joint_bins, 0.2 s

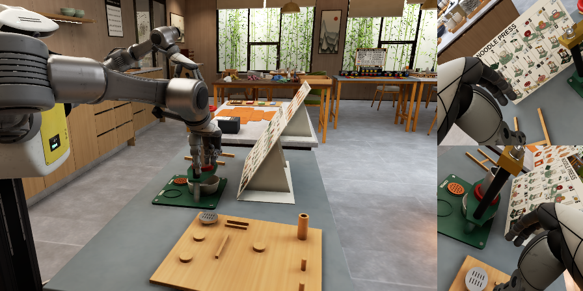R joints 94 83 -89 124 106 -40 -4, 573 -223 188, 0 2 -100, 49 87 1, 69, tips 12 9 134, 26 93 136, 7 94 135, -11 43 71. L joints 76 89 -46 106 -84 74 -160, 553 303 332, 0 0 -100, -94 34 0, 49, tips 13 -18 134, 25 -83 136, 7 -84 135, -11 -43 71. Torso joints 596. Base. Camera 508 -1041 492, 12 95 -29, 99 -13 -1

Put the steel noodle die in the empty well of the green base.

112 118 120 122 108 144 130 169 128 128 128 128 128 128 128 128 128 128 128 128 128 128 128 128 128 128 128 119 128 128 128 128 128 128 128 128 128 128 128 128 128 128 128 128
